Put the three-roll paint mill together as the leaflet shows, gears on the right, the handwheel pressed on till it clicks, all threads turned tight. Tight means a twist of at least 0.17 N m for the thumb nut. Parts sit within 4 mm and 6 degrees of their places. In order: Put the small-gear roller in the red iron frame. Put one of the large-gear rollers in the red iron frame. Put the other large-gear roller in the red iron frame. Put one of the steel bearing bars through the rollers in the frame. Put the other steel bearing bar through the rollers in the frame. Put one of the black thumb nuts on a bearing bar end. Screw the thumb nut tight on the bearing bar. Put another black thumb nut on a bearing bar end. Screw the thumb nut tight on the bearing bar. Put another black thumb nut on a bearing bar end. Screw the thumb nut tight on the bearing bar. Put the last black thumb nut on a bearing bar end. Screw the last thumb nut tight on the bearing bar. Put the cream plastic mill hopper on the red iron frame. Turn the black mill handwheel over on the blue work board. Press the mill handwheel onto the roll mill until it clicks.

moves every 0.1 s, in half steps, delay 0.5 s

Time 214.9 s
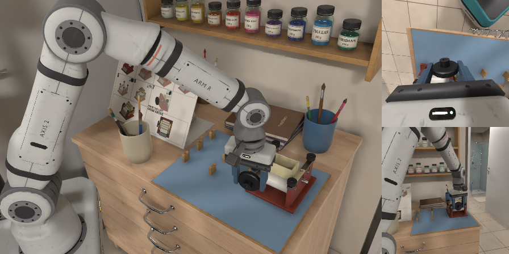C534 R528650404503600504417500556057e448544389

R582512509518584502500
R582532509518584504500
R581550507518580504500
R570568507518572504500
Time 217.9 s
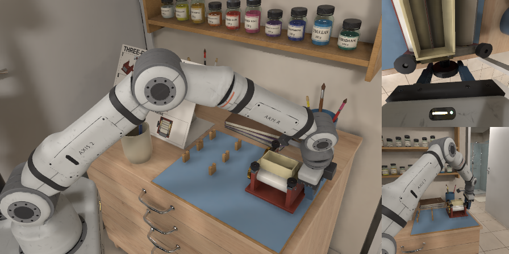C534 R570669414516596521559474576057e478570391

R490498506
R498498500500500500500
hold
hold
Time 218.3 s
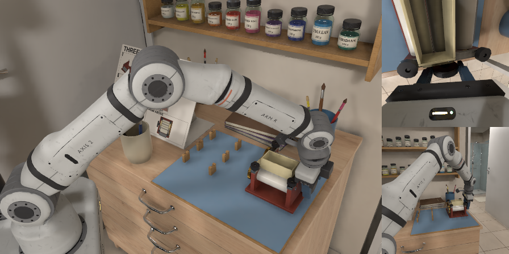C534 R568669415516596521559473576057e477570392

hold
hold
hold
R500496498
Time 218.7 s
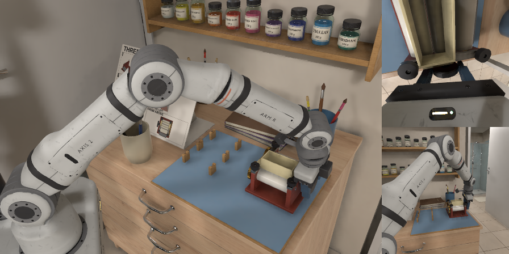C534 R568669415517596521559473576057e477569392

R503496497
R505496495
R505498495
hold
R503496497500500500500
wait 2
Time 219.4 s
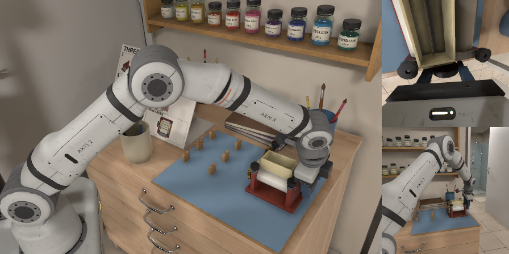C534 R569669415517596521559474576057e477570392

hold
R500496498
R498496500500500500513
hold
hold
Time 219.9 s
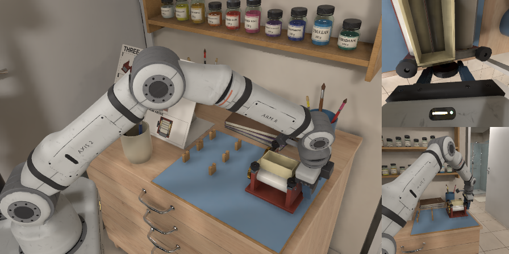C534 R569670415516596521559474576057e478570391

hold
R500498500
R499488498
R495474495
R492460492
R492448492
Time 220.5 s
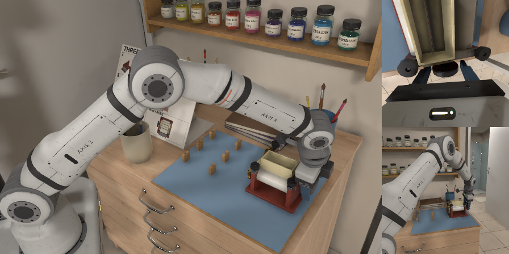C534 R569669415516596521559474576070e478570391

R492438492
R494434490
R496440493
R497450495
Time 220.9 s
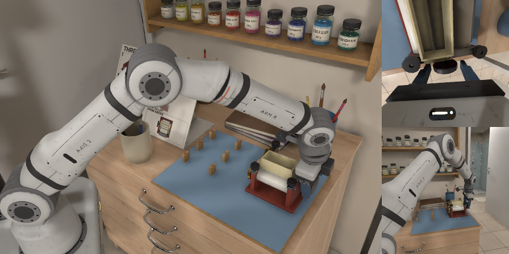C534 R568666414516596521559474576070e476568391

R497472497
hold
hold
hold
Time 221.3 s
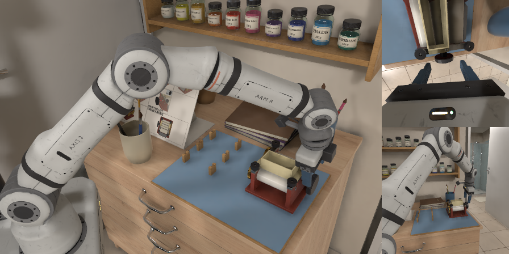C534 R567652412516596521559474576070e472563390

hold
hold
hold
hold
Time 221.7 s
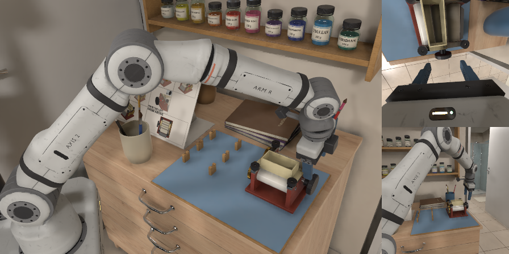C534 R566647411516596521559474576070e469560389

hold
hold
hold
hold
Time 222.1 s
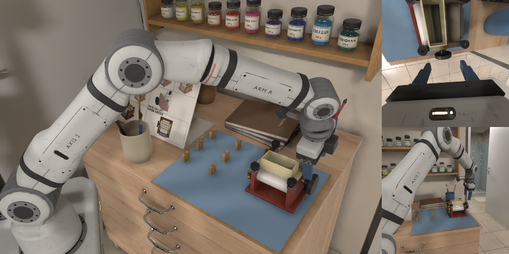C534 R566647411516596521559474576070e469561389

hold
hold
hold
